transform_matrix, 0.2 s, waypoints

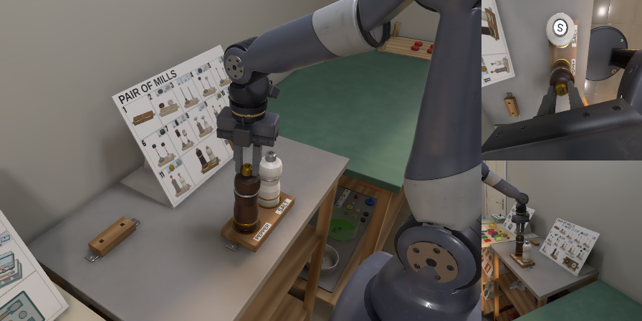R 429 -46 184, 0 0 -100, -96 -28 0, 24. Base. Camera 95 489 648, 45 -68 -58, -83 -55 1
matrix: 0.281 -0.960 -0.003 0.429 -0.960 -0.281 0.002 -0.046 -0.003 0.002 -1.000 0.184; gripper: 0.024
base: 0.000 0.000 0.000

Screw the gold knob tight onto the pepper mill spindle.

matrix: -0.185 -0.983 -0.002 0.428 -0.983 0.185 0.002 -0.047 -0.002 0.003 -1.000 0.184; gripper: 0.000
base: 0.001 0.000 0.000
